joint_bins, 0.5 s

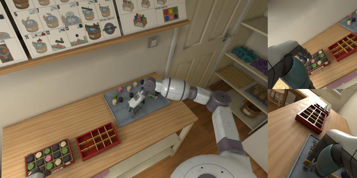R joints 119 45 -84 94 112 -66 -46, 752 -102 47, 0 0 -100, 0 100 0, 0, tips 21 48 153, 34 66 155, 9 67 154. L joints 98 115 -27 132 108 -76 30, 426 450 331, 0 -1 -100, -100 -1 0, 119, tips 21 14 152, 30 -130 154, 6 -130 154. Torso joints 322. Base. Camera 199 222 1024, 58 -32 -75, -47 -88 1

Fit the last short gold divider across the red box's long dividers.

138 112 130 139 125 133 159 0 128 128 128 128 127 128 128 127 128 128 128 127 128 127 128 128 255 128 128 128 128 128 128 128 128 128 129 128 128 128
